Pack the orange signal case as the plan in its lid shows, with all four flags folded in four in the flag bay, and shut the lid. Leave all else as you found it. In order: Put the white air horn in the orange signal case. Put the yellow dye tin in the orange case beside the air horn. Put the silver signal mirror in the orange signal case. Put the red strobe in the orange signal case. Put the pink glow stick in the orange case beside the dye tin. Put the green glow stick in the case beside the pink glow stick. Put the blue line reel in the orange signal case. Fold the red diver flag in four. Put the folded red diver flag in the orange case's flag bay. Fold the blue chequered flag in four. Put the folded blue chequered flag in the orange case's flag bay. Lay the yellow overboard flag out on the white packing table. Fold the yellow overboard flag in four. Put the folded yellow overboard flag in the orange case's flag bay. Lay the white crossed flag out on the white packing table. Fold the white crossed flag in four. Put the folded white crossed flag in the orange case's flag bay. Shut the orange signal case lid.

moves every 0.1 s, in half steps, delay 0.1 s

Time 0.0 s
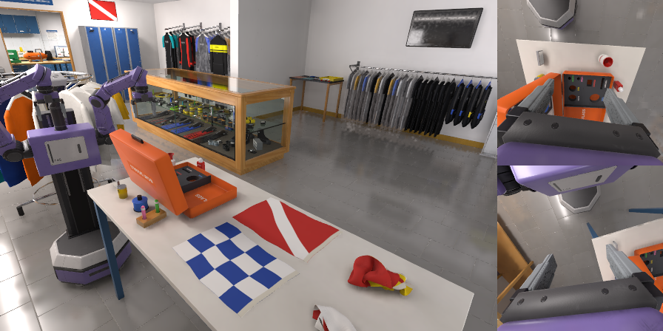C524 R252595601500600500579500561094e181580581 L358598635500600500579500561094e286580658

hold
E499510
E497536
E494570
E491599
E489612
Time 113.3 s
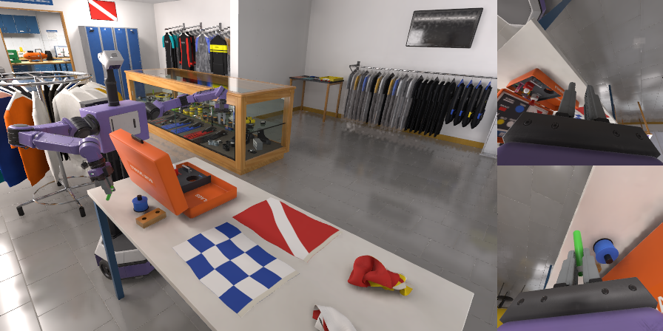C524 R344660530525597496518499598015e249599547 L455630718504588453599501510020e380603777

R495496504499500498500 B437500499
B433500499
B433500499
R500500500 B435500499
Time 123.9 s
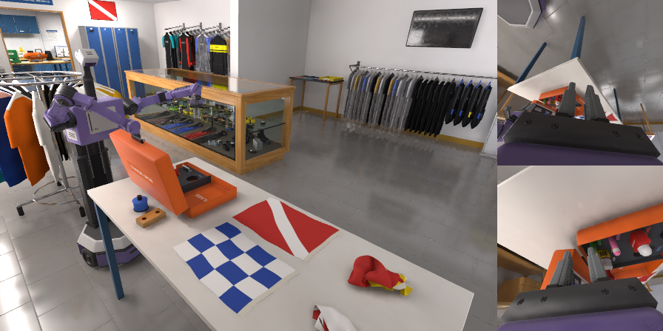C524 R350661613526589462581501559030e270567608 L410629745504588453600500510020e334603805

R427494470516466515500
R426498456512462513500e412520416
R425500444510460510500e404526417
R424502437507458510500e398536419
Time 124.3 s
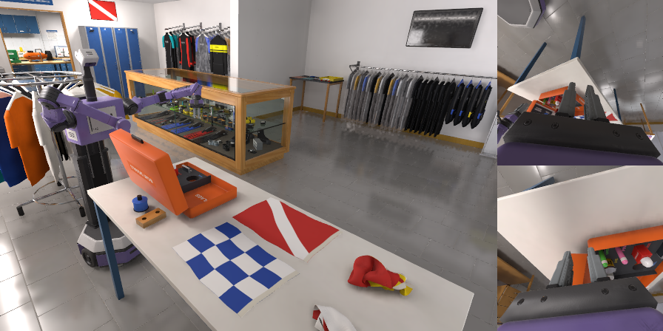C524 R339659610524594476570500572030e257567595 L410629745504588453600500510020e334603805

R426502433505458506500
R434502430504458505500
R443500428502458503503
R456500423502458499500
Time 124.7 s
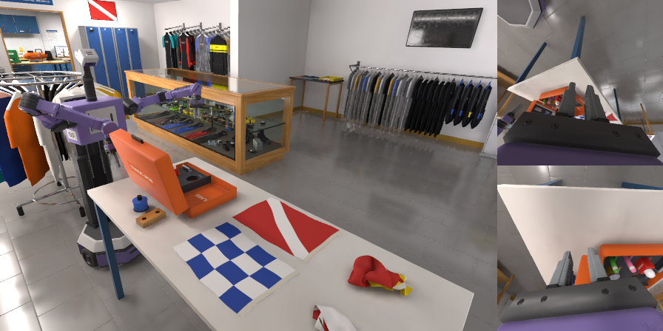C524 R327660600525596485552500586030e241573584 L410629745504588453600500510020e334603805

R468500419501458494500e413562458
R480500415500458490500e421564465
R488500411499458488503e428564472
R491500412498460487500e439560479
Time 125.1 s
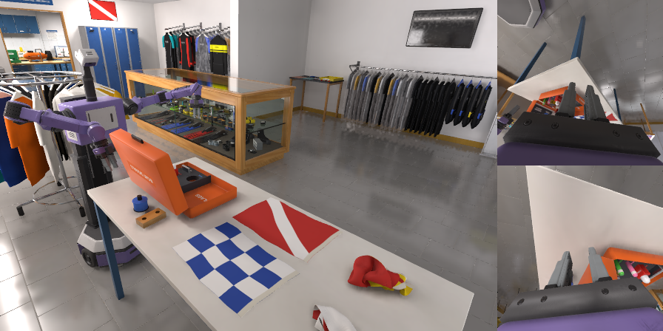C524 R321660588529595492531498595033e227582577 L410629745504588453600500510020e334603805

R494500412498460487500
R494500412496460485500
R492498410496458485504
R492498410496458485500
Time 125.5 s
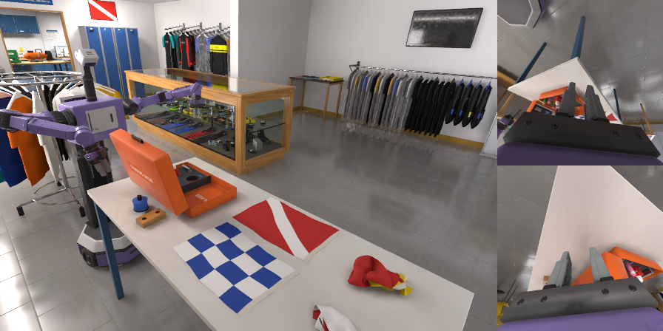C524 R320660575536593499510498599036e218590574 L410629745504588453600500510020e334603805

R492498410498458487500
R494498419498462487500
R494500426499466488500
R495500444500474490500
